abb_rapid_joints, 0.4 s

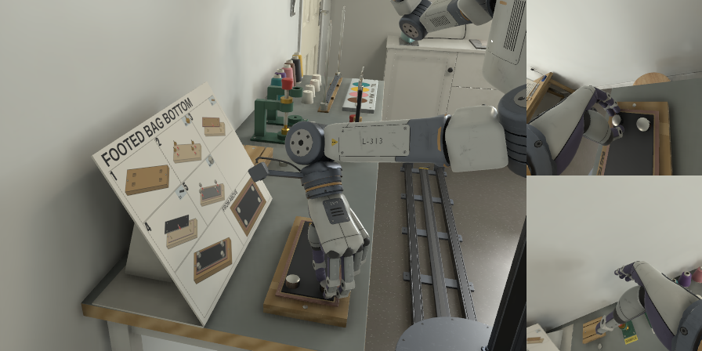R joints 39 64 4 116 -113 84 -91, 543 -362 459, 49 66 -57, 75 -65 -11, 96, tips 15 -12 123, 21 106 124, 4 106 125, -13 107 122, -28 104 102. L joints 61 52 -81 85 54 -106 147, 505 433 43, 0 0 -100, 41 -91 -1, 25, tips 14 -27 124, 23 -67 125, 7 -67 125, -10 -40 66, -21 -39 59. Torso joints 782. Base. Camera 576 1036 515, 5 -90 -43, -100 -6 2
T_ROB_R: MoveAbsJ [39.0,63.9,3.5,116.5,-112.8,83.6,-90.8], vmax, fine, tool0;
T_ROB_R: g_MoveTo 96.0;
T_ROB_R: Set_thumb [14.9,-12.0,123.1];
T_ROB_R: Set_index [21.1,105.6,124.2];
T_ROB_R: Set_middle [3.9,106.3,125.3];
T_ROB_R: Set_ring [-12.5,106.7,121.6];
T_ROB_R: Set_little [-28.1,104.4,102.2];
T_ROB_L: MoveAbsJ [61.3,52.4,-81.0,84.7,53.8,-106.4,147.1], vmax, fine, tool0;
T_ROB_L: g_MoveTo 25.3;
T_ROB_L: Set_thumb [14.4,-26.5,124.1];
T_ROB_L: Set_index [23.4,-66.5,125.0];
T_ROB_L: Set_middle [6.8,-67.2,125.1];
T_ROB_L: Set_ring [-9.9,-39.9,66.0];
T_ROB_L: Set_little [-21.0,-39.3,59.4];
Set_torso [781.5];
Set_base [0.0,0.0,0.0];

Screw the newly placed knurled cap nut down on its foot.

T_ROB_R: MoveAbsJ [39.0,63.9,3.5,116.5,-112.8,83.7,-90.8], vmax, fine, tool0;
T_ROB_L: MoveAbsJ [61.3,53.0,-81.6,86.1,52.6,-105.4,145.2], vmax, fine, tool0;
T_ROB_L: g_MoveTo 16.8;
T_ROB_L: Set_thumb [15.4,-30.5,124.1];
T_ROB_L: Set_index [23.4,-62.5,125.0];
T_ROB_L: Set_middle [6.8,-62.2,125.1];
T_ROB_L: Set_ring [-9.9,-39.8,66.0];
T_ROB_L: Set_little [-21.5,-39.2,58.8];
